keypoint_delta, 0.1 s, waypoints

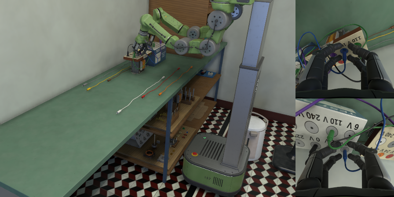R 20 576 2144, -29 96 5, -22 -2 -98, 15, tips 18 -16 146, 18 15 147, -18 15 146, -18 -16 146. L -46 575 1904, -18 95 24, -84 -3 -53, 13, tips 18 15 146, 18 -14 146, -18 -15 146, -18 15 146. Base. Camera 742, 1 44 90, 100 -3 0

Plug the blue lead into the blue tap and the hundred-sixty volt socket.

R500501500499500496501500505t500500500i500500500m500500500r500500500 L500500501496500497504500502t500501500i500499500m500499500r500501500 B500501500
